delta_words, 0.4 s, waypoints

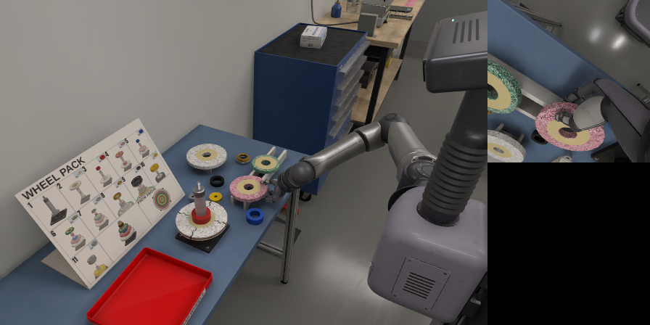R 67 761 914, -69 23 68, 13 97 -21, 8, tips 13 28 104, 18 48 105, 3 49 105, -11 51 102. Base. Camera 806, 0 59 81, 100 0 0

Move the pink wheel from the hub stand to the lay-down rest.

R right 0 tipaway 0 open 11t501493500i500507500m500507500r500506499 B500500500
